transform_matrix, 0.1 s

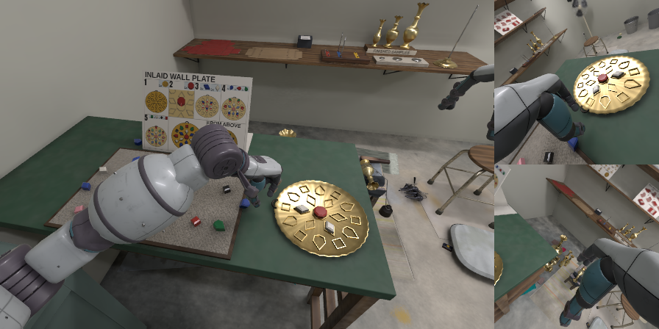R 643 -612 1140, 0 0 -100, 100 0 0, 119, tips 21 -13 152, 30 130 154, 6 130 155. L 614 -101 937, 3 -3 -100, -58 81 -4, 17, tips 21 -32 153, 23 -84 155, 9 -54 93. Base. Camera 206 -9 1433, 74 -8 -67, -11 -99 0
right matrix: 0.000 1.000 0.002 0.643 1.000 0.000 0.001 -0.612 0.001 0.002 -1.000 1.140; gripper: 0.119; thumb: 0.021 -0.013 0.152; index: 0.030 0.130 0.154; middle: 0.006 0.130 0.155
left matrix: -0.811 -0.584 0.026 0.614 -0.585 0.810 -0.030 -0.101 -0.003 -0.040 -0.999 0.937; gripper: 0.017; thumb: 0.021 -0.032 0.153; index: 0.023 -0.084 0.155; middle: 0.009 -0.054 0.093
base: 0.000 0.000 0.000

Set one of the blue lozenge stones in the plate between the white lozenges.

right matrix: 0.000 1.000 0.000 0.643 1.000 0.000 -0.001 -0.613 -0.001 0.000 -1.000 1.140
left matrix: -0.841 -0.541 0.015 0.617 -0.541 0.840 -0.029 -0.042 0.003 -0.032 -0.999 0.937; index: 0.023 -0.084 0.154; middle: 0.009 -0.054 0.092
